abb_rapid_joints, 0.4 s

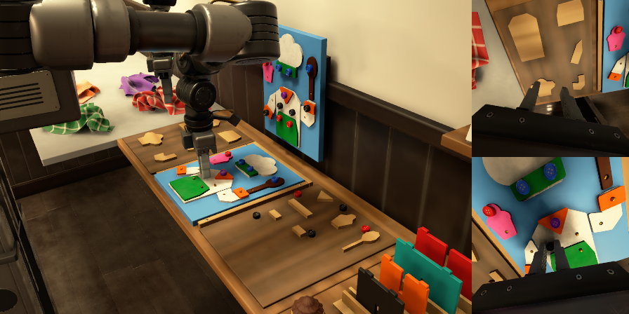R joints 81 -3 -114 102 -68 -13 17, 382 -3 37, 0 0 -100, -5 -100 0, 16. L joints 104 37 -125 137 -64 -10 -13, 365 262 149, 0 0 -100, -28 -96 0, 41. Torso joints 894. Base. Camera 153 -964 607, 27 83 -48, 94 -34 -6
T_ROB_R: MoveAbsJ [81.5,-3.1,-114.0,101.6,-68.4,-13.2,16.6], vmax, fine, tool0;
T_ROB_R: g_MoveTo 15.5;
T_ROB_L: MoveAbsJ [104.4,37.2,-124.8,137.1,-63.8,-10.2,-12.5], vmax, fine, tool0;
T_ROB_L: g_MoveTo 40.6;
Set_torso [893.5];
Set_base [0.0,0.0,0.0];

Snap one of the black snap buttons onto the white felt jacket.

T_ROB_R: MoveAbsJ [80.2,-3.2,-114.8,100.0,-67.5,-13.8,15.1], vmax, fine, tool0;
T_ROB_R: g_MoveTo 0.4;
T_ROB_L: MoveAbsJ [104.4,37.3,-124.8,136.7,-63.7,-10.0,-12.9], vmax, fine, tool0;
Set_base [-0.1,0.0,0.0];
